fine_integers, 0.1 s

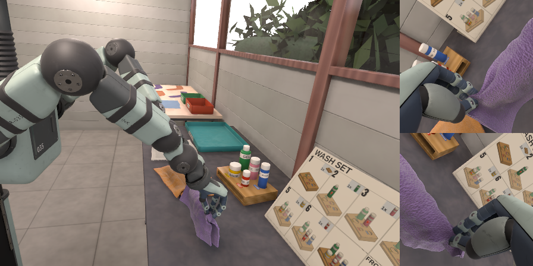R 594 -125 142, 0 0 -100, 96 28 0, 1, tips 14 27 104, 18 41 105, 3 41 106, -11 39 102. L 561 49 132, -1 0 -100, -99 -11 1, 1, tips 12 -37 102, 18 -50 106, 3 -51 105, -11 -44 102. Base. Camera 468 -689 578, 13 93 -34, 99 -10 8
59434,-12490,14241,-18860,-25123,9,142,1408,2729,10433,1802,4118,10522,335,4145,10621,-1056,3854,10248,56088,4919,13235,23403,-20937,-109,107,1181,-3703,10196,1823,-5047,10621,298,-5093,10485,-1095,-4381,10232,0,0,0

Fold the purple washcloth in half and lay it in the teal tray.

56195,-10044,16592,-19932,-24270,14,0,1929,6902,7914,1392,1540,8928,469,2699,9761,-1054,3845,10246,54514,7381,16292,22630,-21714,-246,0,1877,-6894,8081,1626,-2270,9196,399,-3806,9876,-1095,-4281,10232,6,13,-1
